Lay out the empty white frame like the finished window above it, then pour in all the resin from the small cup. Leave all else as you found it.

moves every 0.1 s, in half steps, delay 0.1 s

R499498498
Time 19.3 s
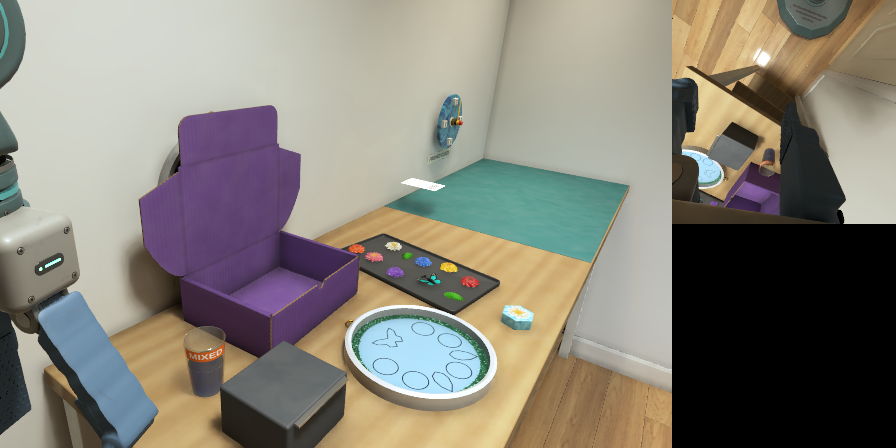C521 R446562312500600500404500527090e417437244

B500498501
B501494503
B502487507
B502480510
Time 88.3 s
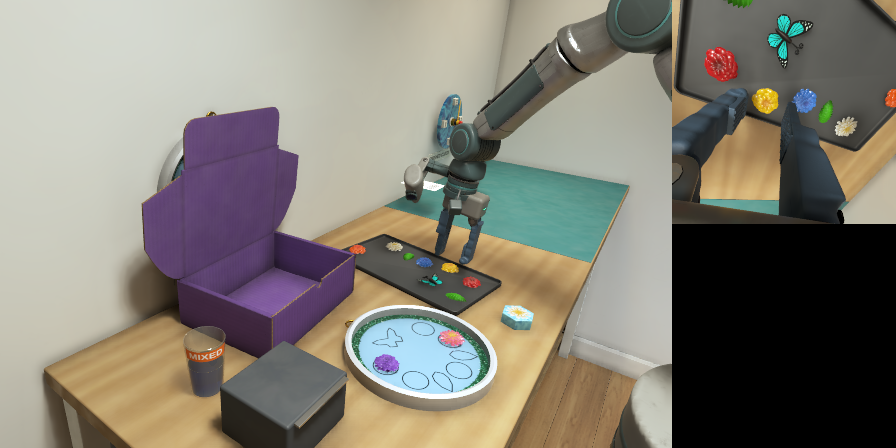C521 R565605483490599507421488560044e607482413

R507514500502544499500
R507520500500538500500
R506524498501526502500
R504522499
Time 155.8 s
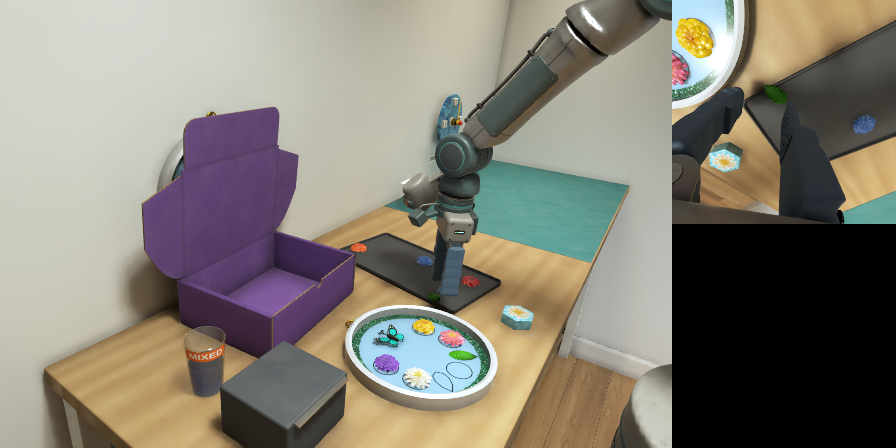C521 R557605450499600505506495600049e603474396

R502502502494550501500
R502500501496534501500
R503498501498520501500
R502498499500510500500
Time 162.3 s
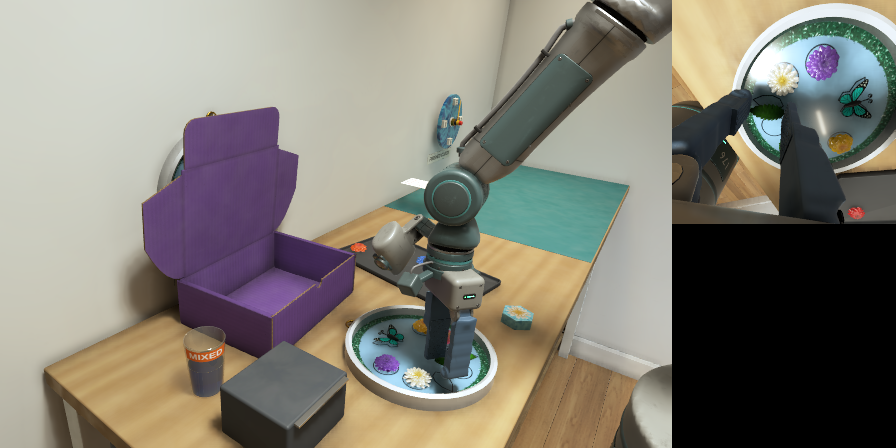C521 R544608392502600495472505596040e597469373

R502516498
R502514500
R502508500
hold
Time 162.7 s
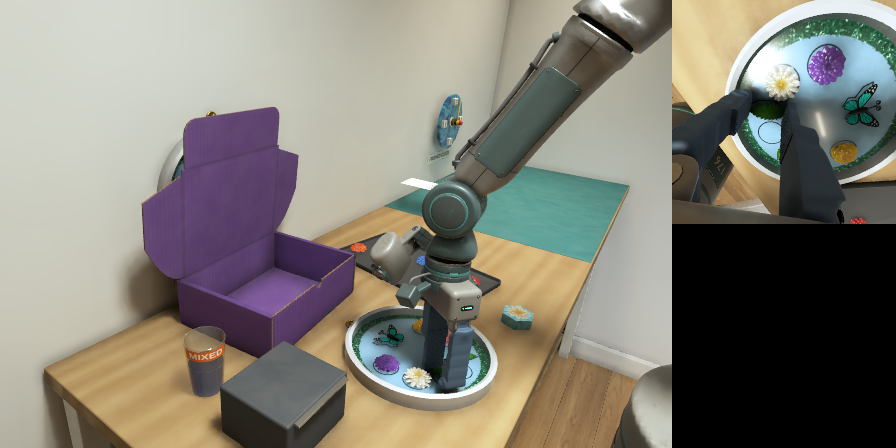C521 R543612392501600495471505596040e594470374

hold
R502498498500500500510
R502498500500500500504
R502498500
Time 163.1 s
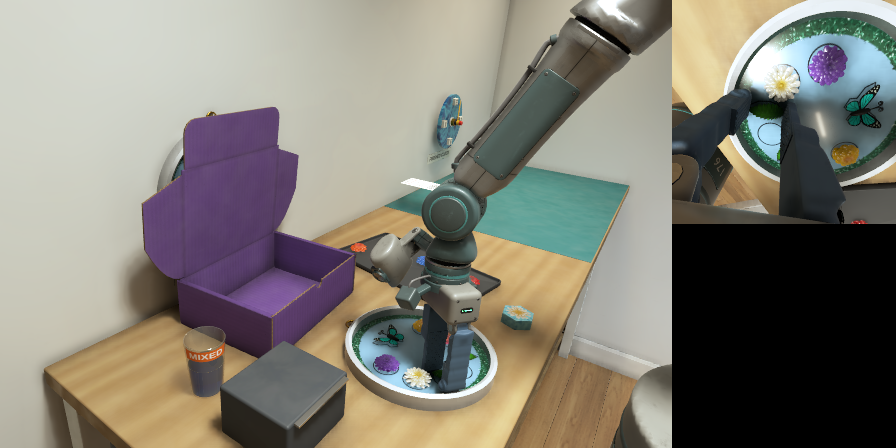C521 R543612392501600495471505596047e594471374

hold
hold
hold
R502482500
R501466506500496500500
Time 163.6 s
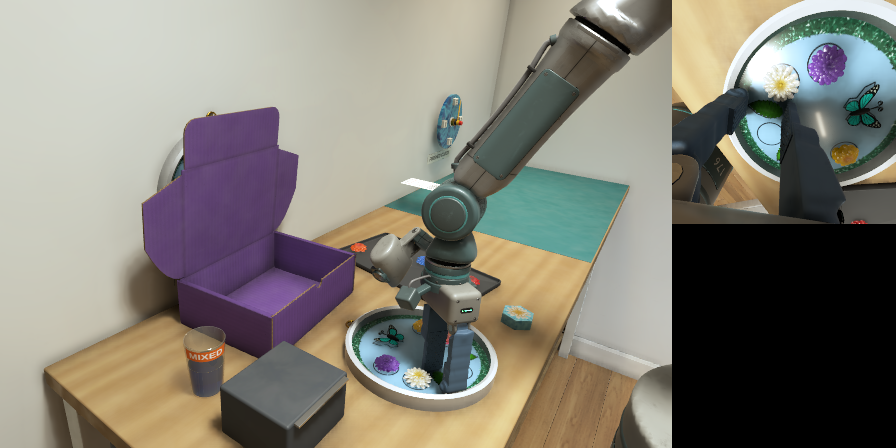C521 R543612392501600495471505596044e594471374

R496448526502486500500
R488442553504472501500
R479454583503454503500
R477474606503442503500
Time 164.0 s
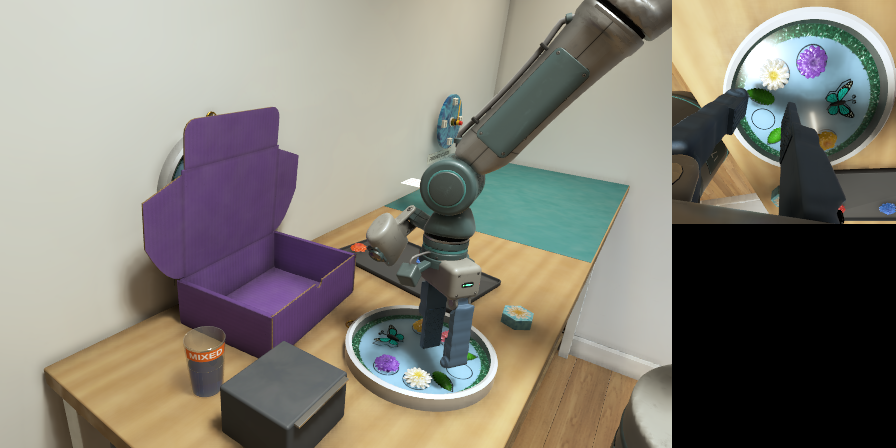C521 R542603397501600496461504592045e599468373

R474486618505436503500
R474488619505434503500
R473490616506434505500
R473494616505436506500
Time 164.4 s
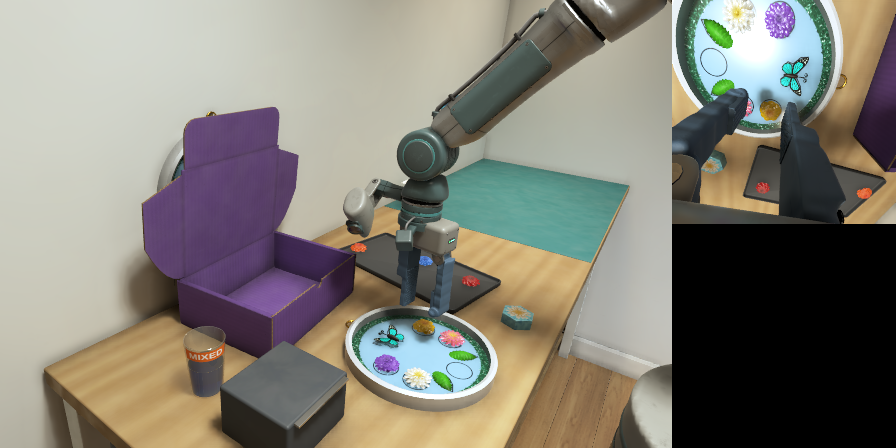C521 R536599421500600499425501566044e596472383

R473498617505436507500
R473500616503434505500
R472504615502434506500
R472506616504434507500
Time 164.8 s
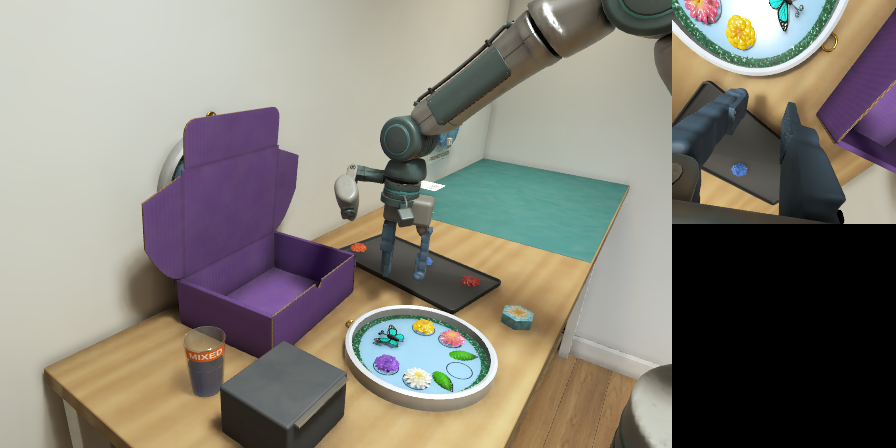C521 R530598446496600500403497523044e592479396

R471510616503434508500
R471512614502434506500
R473516613501436506500
R473516609500438506500
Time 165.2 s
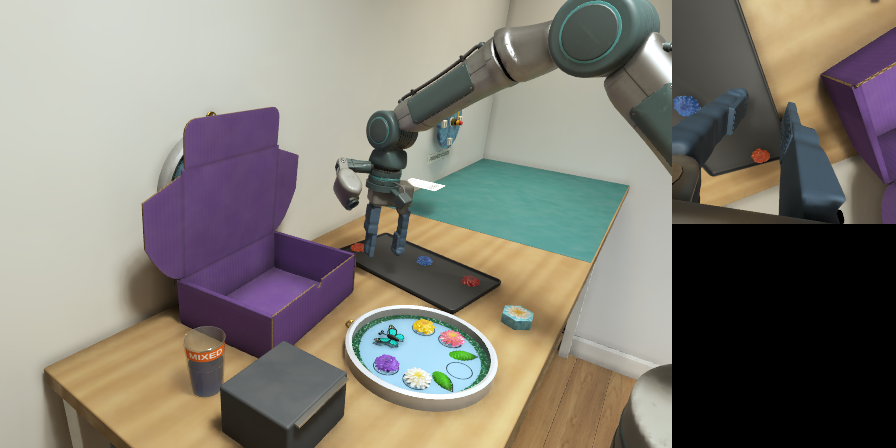C521 R523601471493600497403492475044e586493411

R476516598499444506500
R480514581499452504500
R486508555500468503500
R492502529501482501500
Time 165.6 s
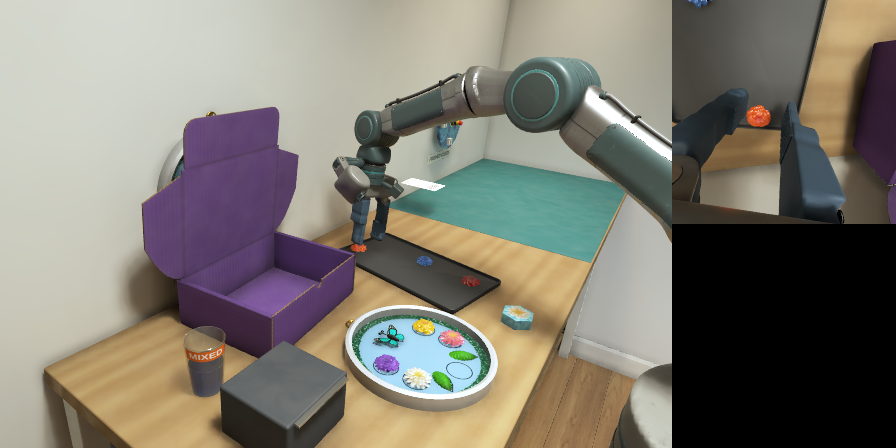C521 R518604492491599492422488439044e582514426

R496500511501490502500
R498500504
hold
hold
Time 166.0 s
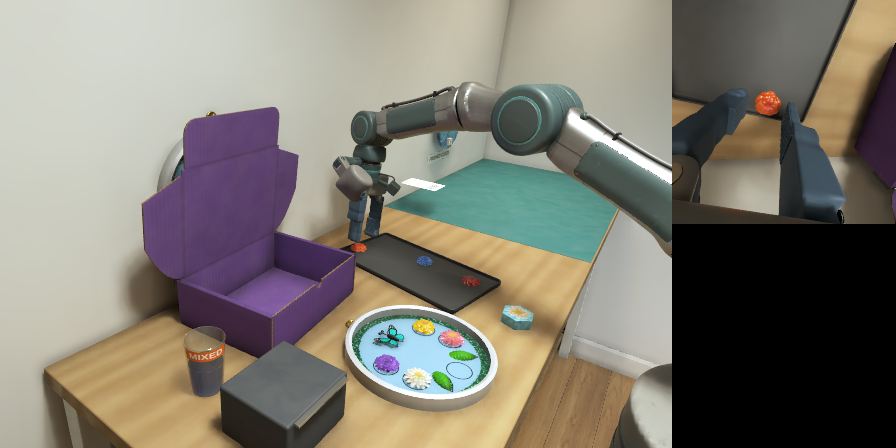C521 R517605497491599491428487431044e580521430

R500496497
hold
hold
hold
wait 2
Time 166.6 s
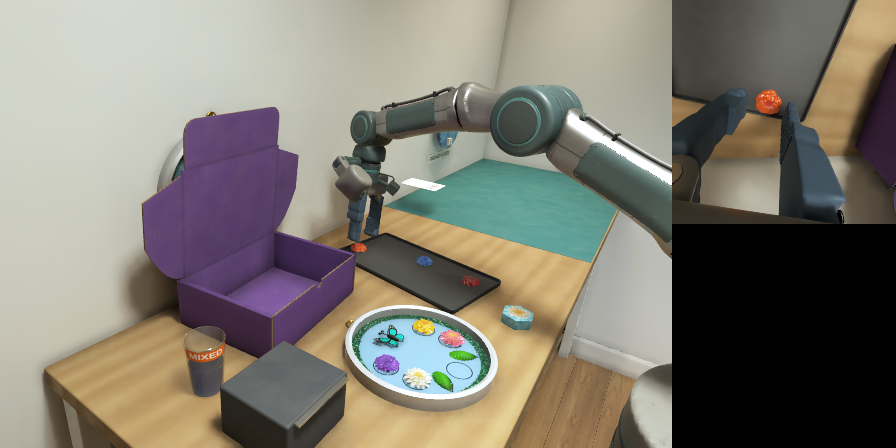C521 R517605497491599491428487432044e580522430

R501496494
hold
hold
hold
R502508493
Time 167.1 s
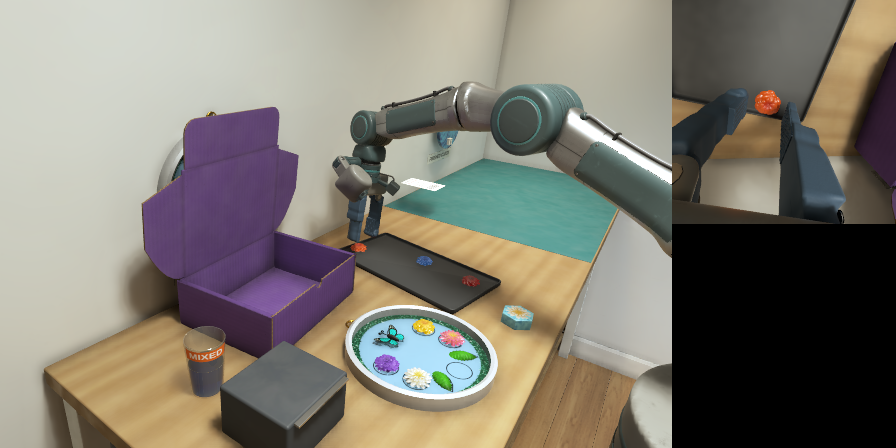C521 R517605497491599491428487432044e580521430

R503520490501498502500
R503528490
R502528493
R502522496
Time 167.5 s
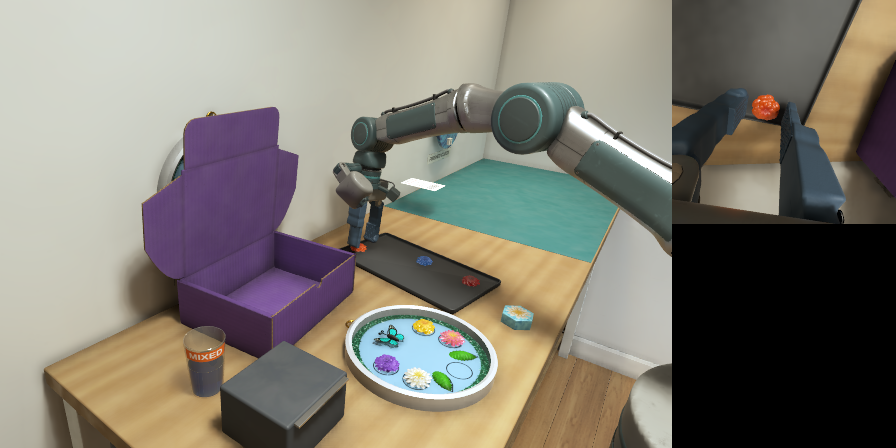C521 R517609496491599491429487431044e580521429

R502514499
hold
R502502496
hold
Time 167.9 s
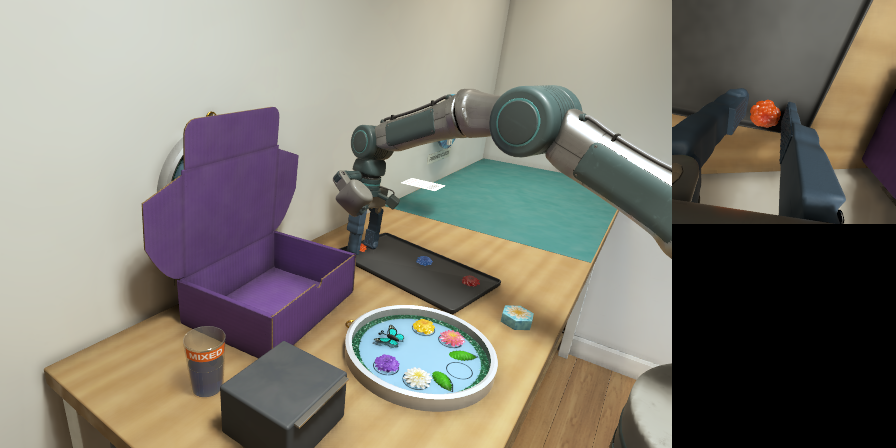C521 R517613496491599491429487431044e580522430

hold
R502500496
R502498496500500500487
hold
hold
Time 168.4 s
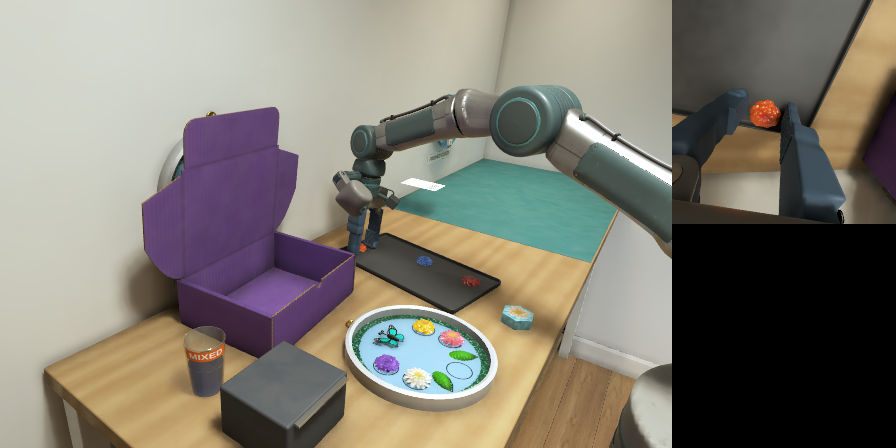C521 R517613496491599492429488431043e580521430

hold
hold
hold
R500482497
R502464493500498500500
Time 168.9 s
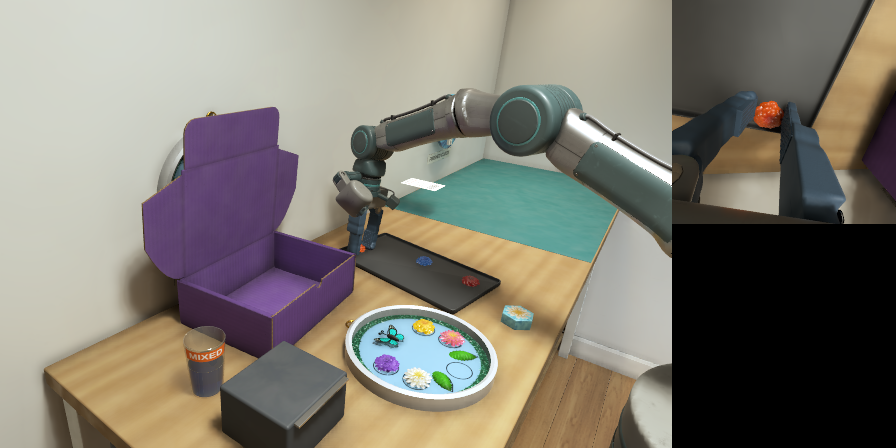C521 R517613496491599492429488431034e580521430

R511442474500488500500
R520434450500474500500
R532446416500456500500
R541470392500442500500
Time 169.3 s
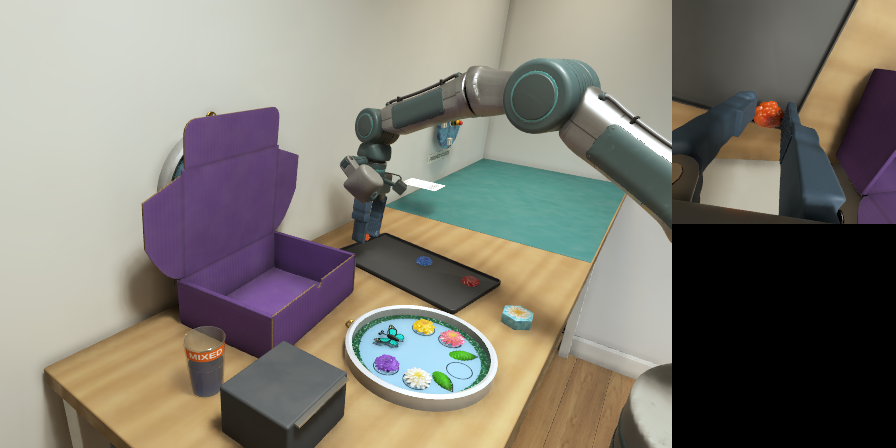C521 R520601489492599491439488422034e582512425

R545484381500436500500
R546488381499434498500
R546490382500434498500
R546492380498436498500
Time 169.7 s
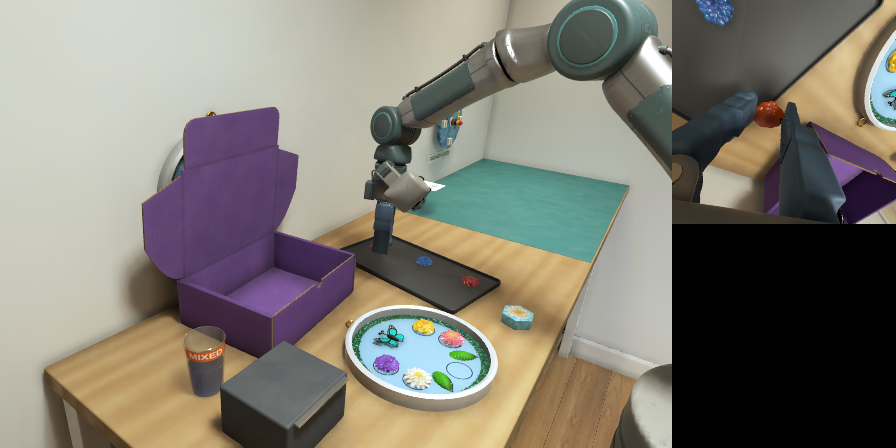C521 R530599464497599489481488403034e588492412

R546496380498436498500
R546500383498434498500
R547502384499434498500
R547504383498436499500
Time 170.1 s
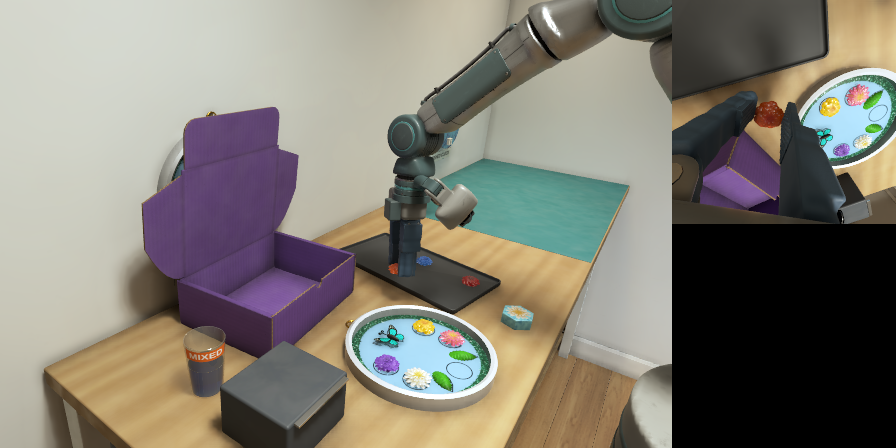C521 R539599440503599488528488405034e594479397

R546508382500436500500
R546512384500436500500
R545514385498436499500
R544516390499438499500
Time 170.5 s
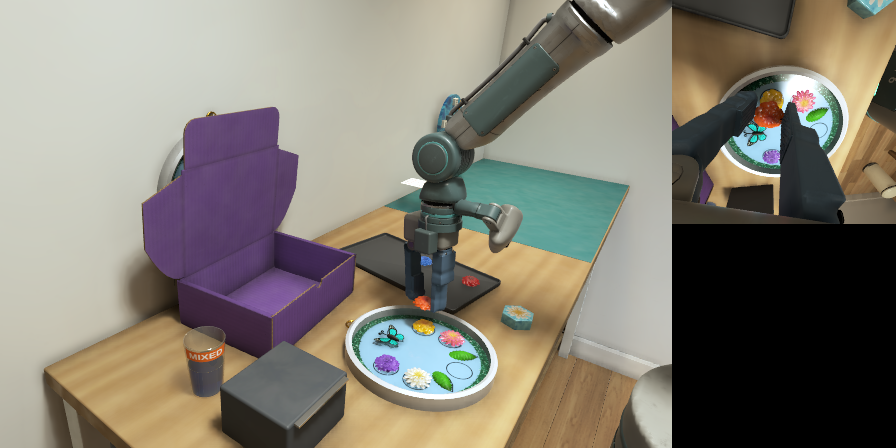C521 R549601415508599491569489428034e599471384

R540514404499446498500
R534512420499456498500
R524508444497470499500
R514504466498482501500
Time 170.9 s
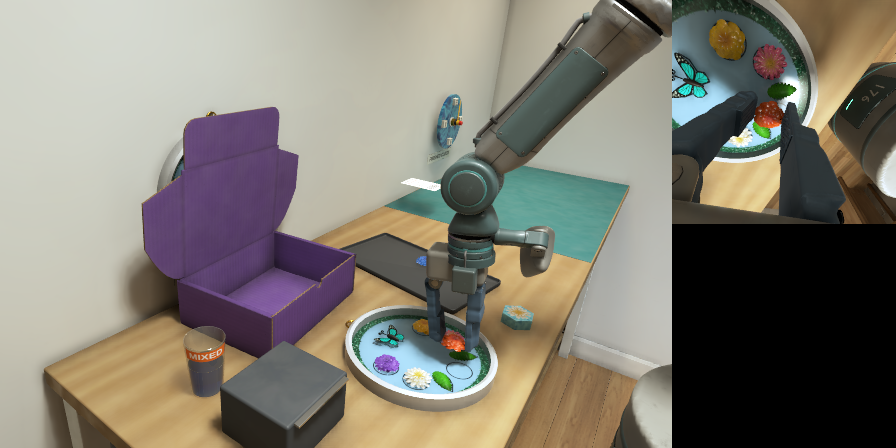C521 R557604396511599495590488458034e603467373

R508500483498490501500
R504498491
hold
R502498500500500500500
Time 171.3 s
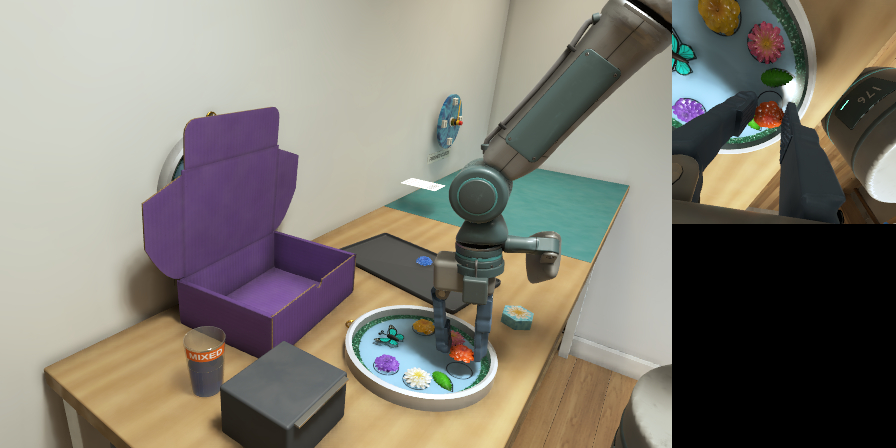C521 R558605393511599495593488464034e604466371

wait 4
R502498502
hold
hold
hold
R502508502
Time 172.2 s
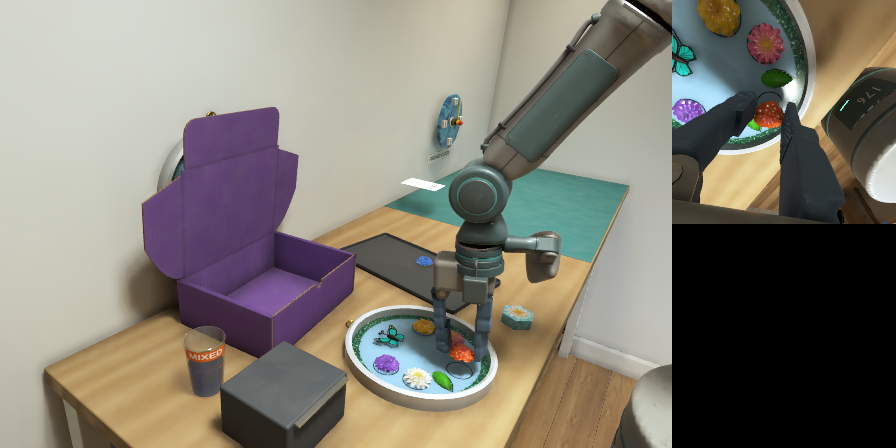C521 R558605393511599495593488465034e604466371

R505516503
R505520503
R504520501
R504518499
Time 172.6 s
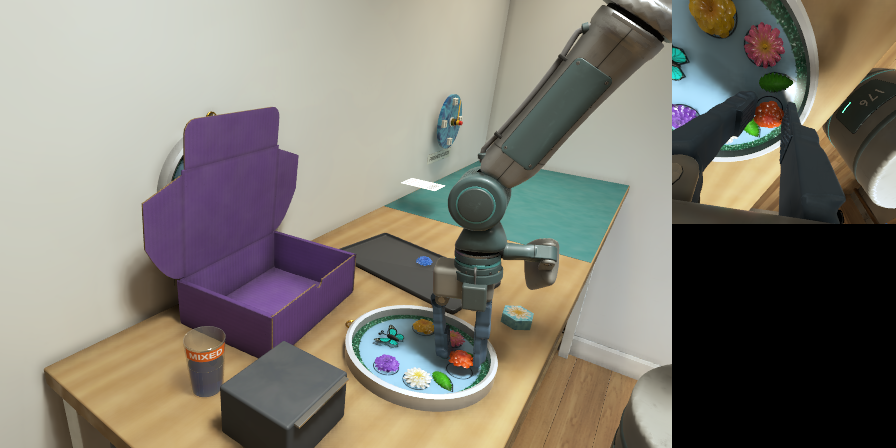C521 R559609393512599495593487465034e601467373

R502516500
R502508500
hold
hold
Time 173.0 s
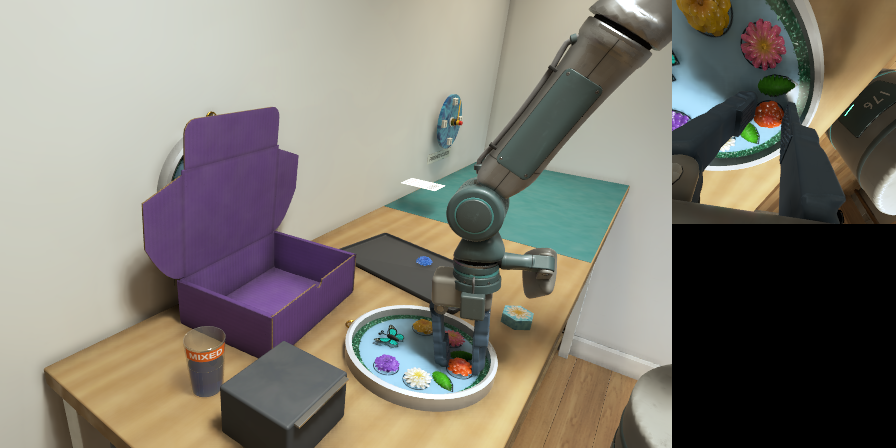C521 R559612394512599495593487465034e599469374

hold
hold
R502498500502500500506
hold
R502498500500500500500
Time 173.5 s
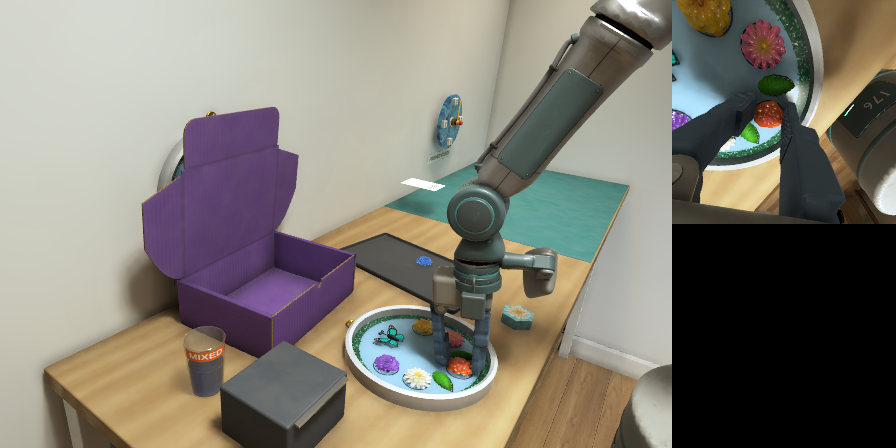C521 R559612394512599496593488464034e599469374

hold
R502498500
hold
hold
R504482499
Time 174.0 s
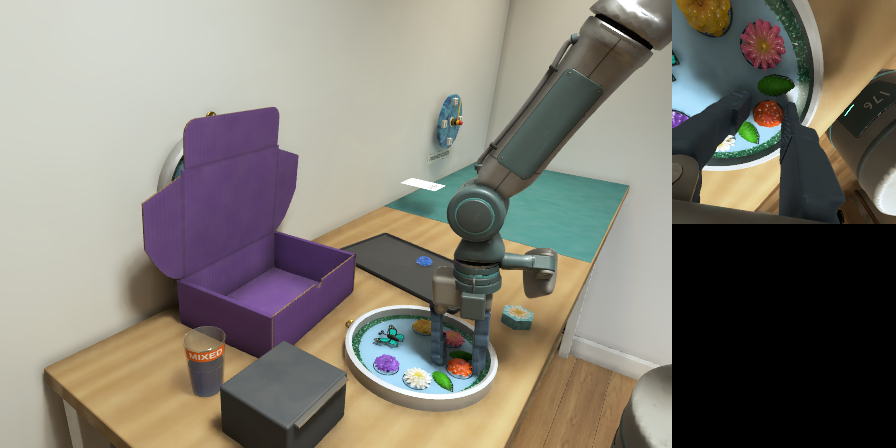C521 R559612393512599496593487464040e599469374

R502464500502500500500
R491438504514504497500
R477424509526510490540
R462428515542514484500
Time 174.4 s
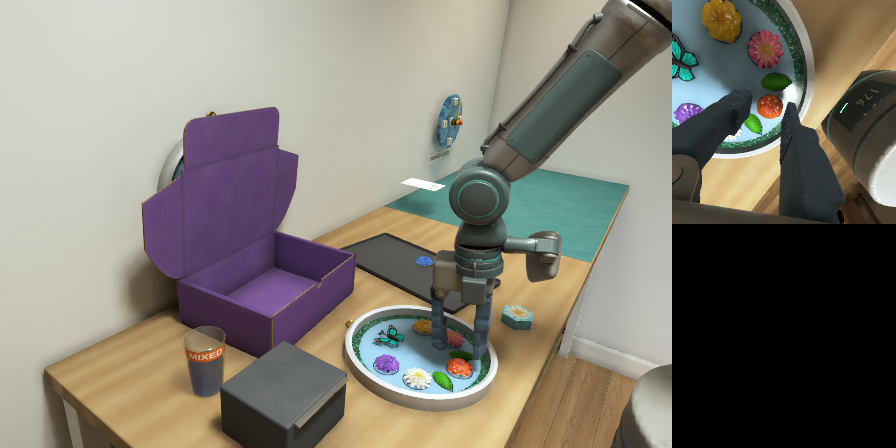C521 R557602394513599502592488462040e604466371

R451442518552518479500
R445450520558520475500
R447452520559520472500
R449456520556522468500
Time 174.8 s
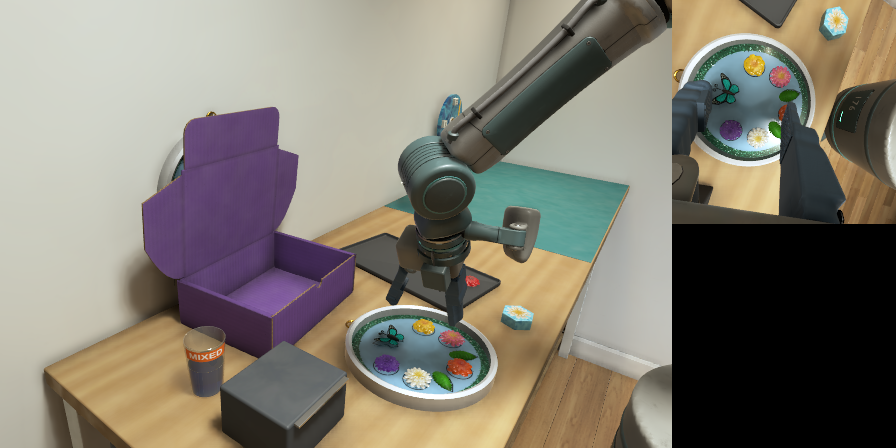C521 R547590398531589535584492446080e598467364

R452460519555522468500
R458466517549520468500
R466470514539518471500
R478478509527512480500
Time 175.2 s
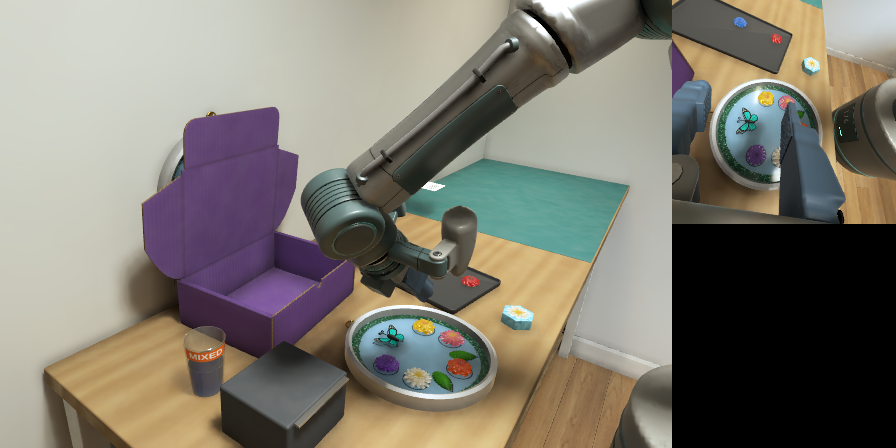C521 R537582401555562556573497432080e577479360

R488488505517506489500
R497492503511502494500
R499496501506502497500
hold
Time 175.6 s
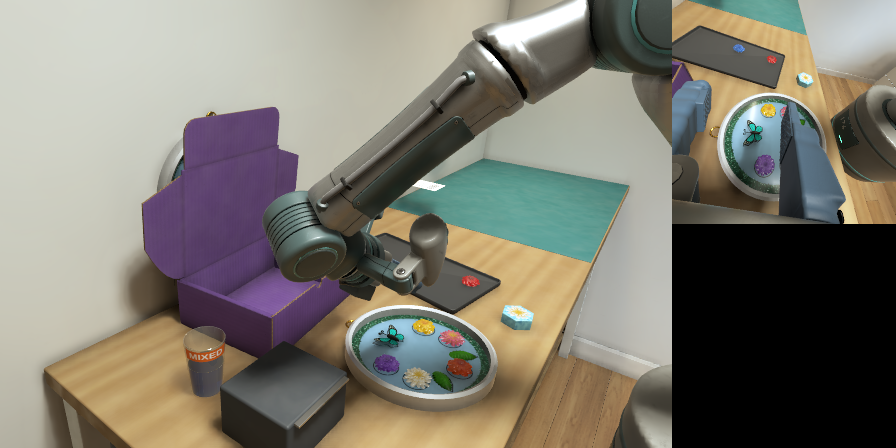C521 R534580402562551560570500428080e568487360

R501498501501500499500
hold
R503498500
hold
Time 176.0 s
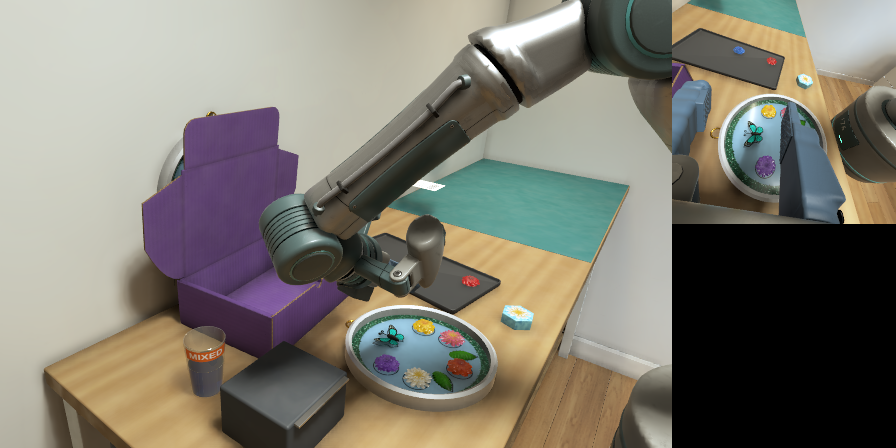C521 R533580402563550560569500428080e567488360

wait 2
B499506500
B498515500
B497527500
B495537500
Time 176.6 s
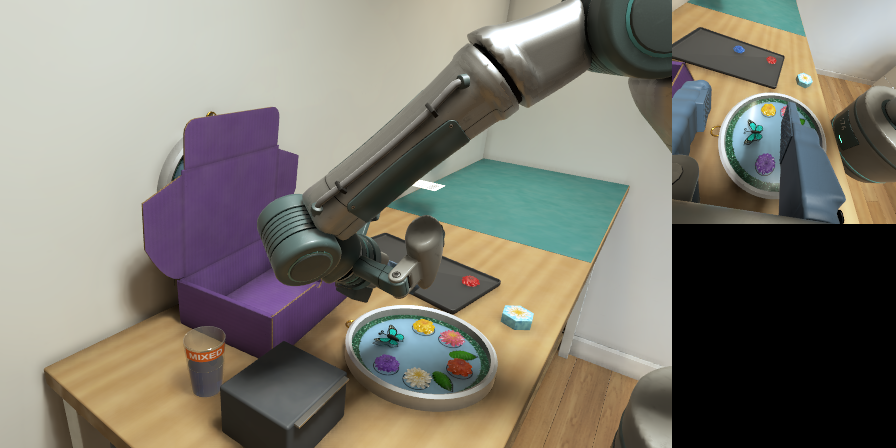C521 R532580400562550560569500428080e565488357

B494547499
B493554499
B492561500
B492565500
